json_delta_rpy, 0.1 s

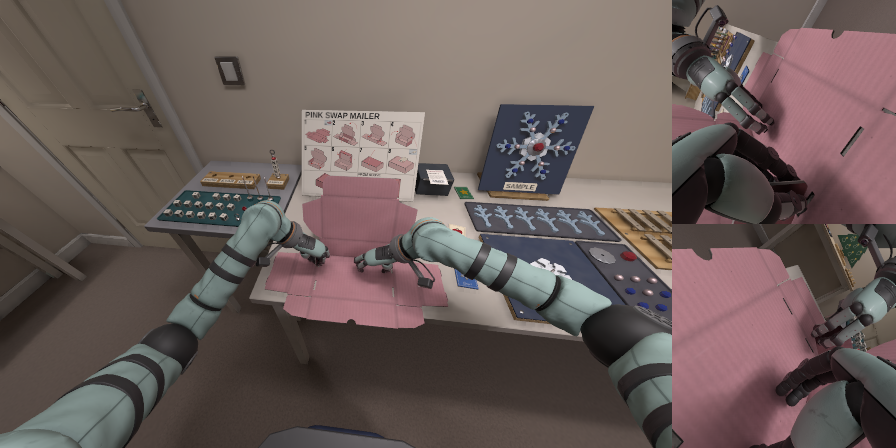R 528 -47 16, 25 2 -97, 2 100 2, 47, tips 13 10 104, 18 69 105, 3 70 105. L 533 106 28, 22 -1 -98, 1 100 0, 0, tips 12 -33 105, 18 -43 105, 3 -43 105. Base. Camera 177 8 534, 70 9 -71, 10 -99 -2

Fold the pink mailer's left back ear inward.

{"right": {"grip": 0.63}, "left": {"position": {"x": 0.0, "y": -0.1, "z": -2.4}, "rotation": {"roll": -0.2, "pitch": -0.7, "yaw": -0.1}}}
